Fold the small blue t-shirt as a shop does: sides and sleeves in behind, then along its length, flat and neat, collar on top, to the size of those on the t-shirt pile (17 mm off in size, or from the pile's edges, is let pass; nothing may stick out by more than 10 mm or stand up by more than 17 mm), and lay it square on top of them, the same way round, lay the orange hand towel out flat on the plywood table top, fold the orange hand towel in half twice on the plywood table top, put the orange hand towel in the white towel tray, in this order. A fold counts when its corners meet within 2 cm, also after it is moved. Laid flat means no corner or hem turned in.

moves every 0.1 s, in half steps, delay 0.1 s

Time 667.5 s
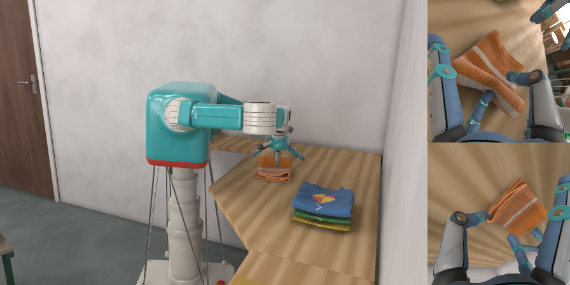C516 R564615578508591540523460589046t500470623i596500609m500530623r404500609e533555491 L569626617483559421488419442030t500523621i592500612m500479620r409500613e544594724

L498502506t500497501
L498504504t500496500m500505500
L500504504t500495500m500505500
L500502504t500495500m500505500
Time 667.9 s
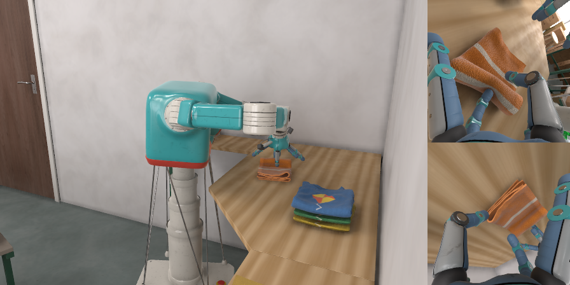C516 R564615578508591540523460589046t500470623i596500609m500530623r404500609e533555491 L569627618483559421488419442031t500522623i594500611m500478623r408500612e543595725

L500500504t500496500m500505500
L498500502498500500500t500496500m500505500
Lt500495498i502500498m500508497r496500497
Lt500488494i499500500m500518490r499500499
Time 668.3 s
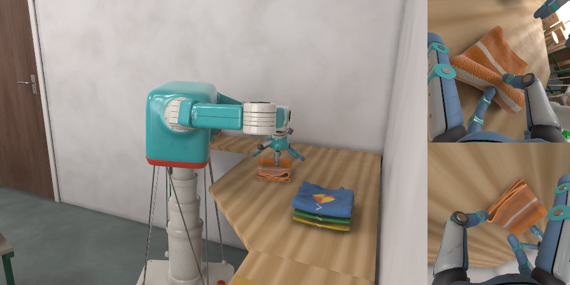C516 R564615578508591540523460589046t500470623i596500609m500530623r404500609e533555491 L569628619483559421488419442020t500517623i594500611m500483623r408500612e543595725

Lt500498499i502500498m500504498r496500497
Lt500492496i501500499m500513493r499500499
Lt500485490i500500499m500522484r503500503
Lt500479485i497500502m500528476r505500504
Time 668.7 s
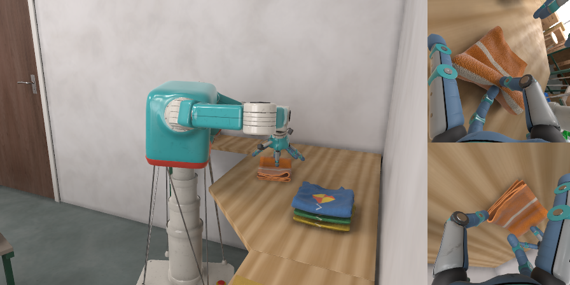C516 R564615578508591540523460589046t500470623i596500609m500530623r404500609e533555491 L569628619483559421488419443006t500511621i592500612m500492620r405500610e542596725

Lt500481486i496500503m500527477r505500504
Li497500502m500526478r505500504
Lt500482487i499500501m500526479r506500504
hold
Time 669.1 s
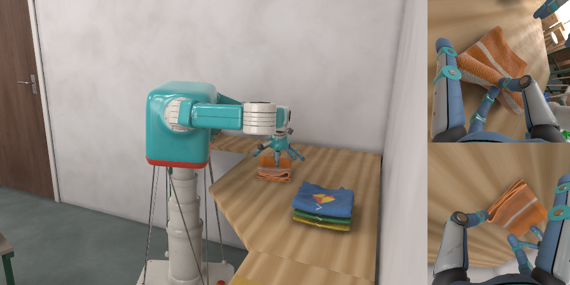C516 R564615578508591540523460589046t500470623i596500609m500530623r404500609e533555491 L569628619483559421488419443002t500509620i586500617m500493619r410500614e542596725

Li501500500m500525479r504500503
Lt500482488r505500503
Lm500525480
Lt500483488i499500501m500524480r502500501
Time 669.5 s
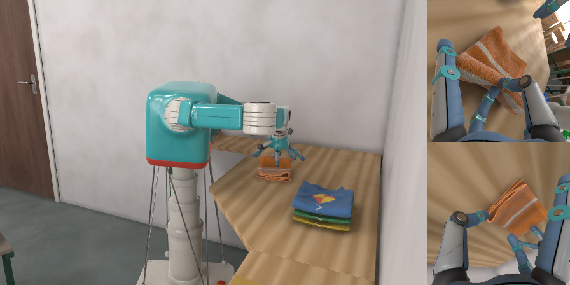C516 R564615578508591540523460589046t500470623i596500609m500530623r404500609e533555491 L569628619483559421488419443002t500509620i585500618m500493619r417500619e542596725

Li498500501m500524481r502500501
Lt500484489m500524482r502500501
L498496498504500498500i499500500m500523483
L498492498510500499500t500485490i498500501m500522483r502500501
L498488496520500497500i497500502r502500501
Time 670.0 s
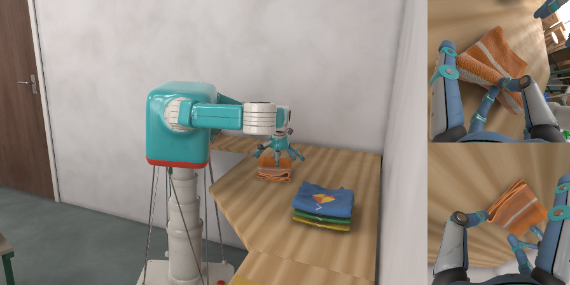C516 R564615579508591540523460589046t500470623i596500609m500530623r404500609e533555491 L569628619483560421487420442002t500509620i582500619m500493620r420500620e543595725

L498484494528500494500i496500502m500521484
L496482492533500492500t500486491i497500501m500521485
L497484490532500494500i499500500m500520485r501500500
L499488490532500494500i498500501
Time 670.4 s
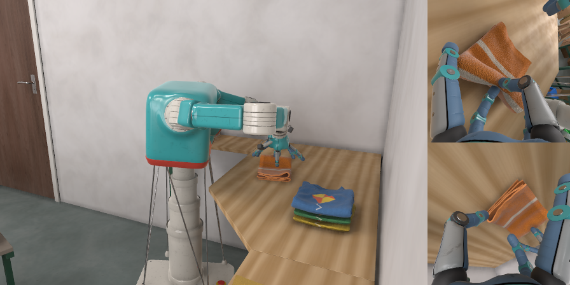C516 R564615578508591540523460589046t500470623i596500609m500530623r404500609e533555491 L569626618486574434485433428002t500509620i579500621m500493620r422500621e549587721

L497490490533500492500t500487492i497500501m500520485r501500500
L496492492533500492500m500520486r502500501
L496494492532500494500
L496494492534500494500
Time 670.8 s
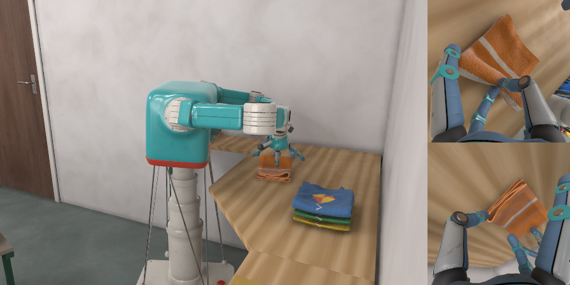C516 R564615578508591540523460589046t500470623i596500609m500530623r404500609e533555491 L569625616490588454481453414002t500508620i576500622m500493620r423500621e556578712

L497496490535500492500t500488493m500519486
L497496490533500492500t500489493m500519487
L496498492533500492500t500489494m500518488
L496500492532500494500t500490494
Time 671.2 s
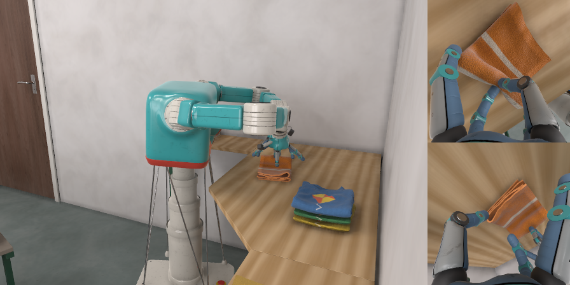C516 R564615578508591540523460589046t500470623i596500609m500530623r404500609e533555491 L568625615495597477480477405002t500508620i575500622m500493621r424500622e561571699

L497502490532500494500m500517488
L496502492528500494500t500491495m500516489
L496502494522500495500t500492495m500515490
L498502500514500497500t500493496i502500499m500514491r498500499
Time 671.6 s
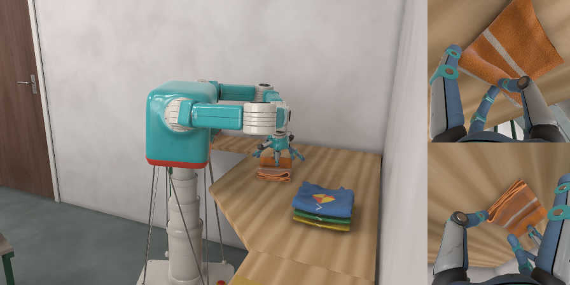C516 R564615578508591540523460589046t500470623i596500609m500530623r404500609e533555491 L568626614501600503479503402002t500508620i575500622m500493621r424500622e564565684

L500500506t500498499i509500495m500506496r490500495
L501498512t500508502i516500491m500494501r485500491
L499498512t500510503i515500491m500490502r486500491
L500496508t500513502i511500493m500485502r490500493
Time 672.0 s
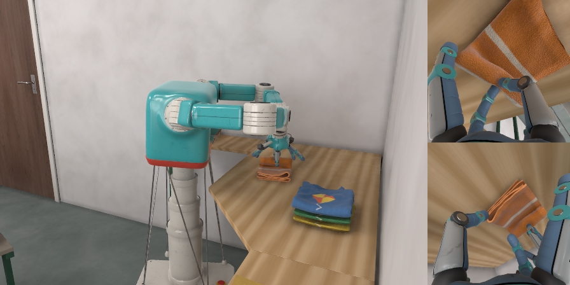C516 R564615579508591540523460589046t500470623i596500609m500530623r404500609e533555491 L569626615502600507479507402008t500512621i586500616m500491621r414500617e564565684

L500496506t500508501i508500494m500489502r491500493
L500496506m500494501
hold
Lr499500499
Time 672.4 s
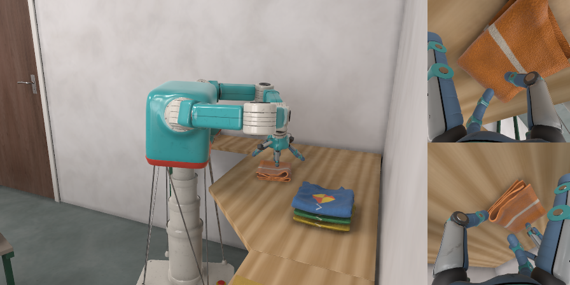C516 R564615578508591540523460589046t500470623i596500609m500530623r404500609e533555491 L569626617502600507479507402029t500521623i595500610m500479623r405500610e564565685

L498498500
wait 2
L500494508494500502500t500502500m500498500
L501490518486500503500t500504500m500495500
L504488528478500503500t500505500m500495500
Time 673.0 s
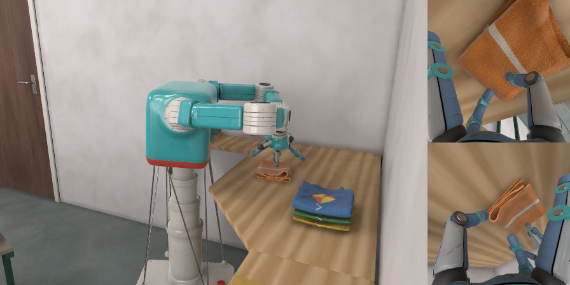C516 R564615578508591540523460589046t500470623i596500609m500530623r404500609e533555491 L569626618501600504479504402031t500522623i596500609m500478623r404500609e563565690

L506490532474500505500
L506492532472500506500t500506500m500494500
L504496532472500506500t500504500m500496500
L504500530474500505500t500505500m500494500
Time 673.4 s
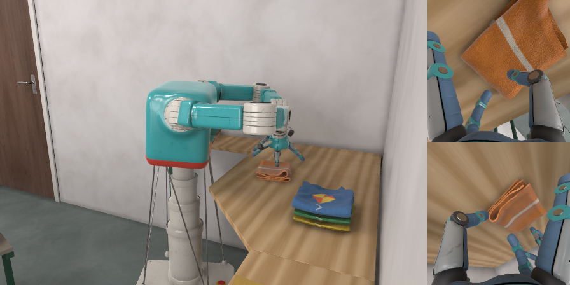C516 R564615578508591540523460589046t500470623i596500609m500530623r404500609e533555491 L570624624497599484480484403043t500529623i596500609m500472623r404500609e559569706

L504506528476500505500
L505514524476500507500t500504500m500495500
L503518522478500505500t500504500m500496500
L501516518482500503500
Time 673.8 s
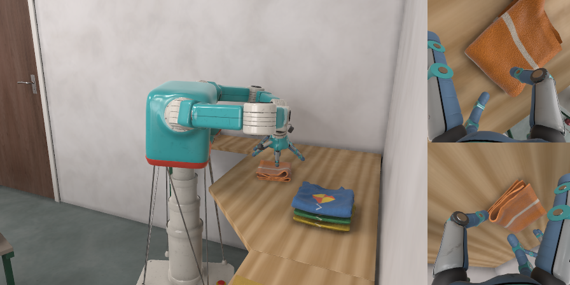C516 R564615578508591540523460589046t500470623i596500609m500530623r404500609e533555491 L571626629493594468480467408051t500532623i596500609m500468623r404500609e555573716

L499514512488500503500m500498500
hold
L500500502
hold
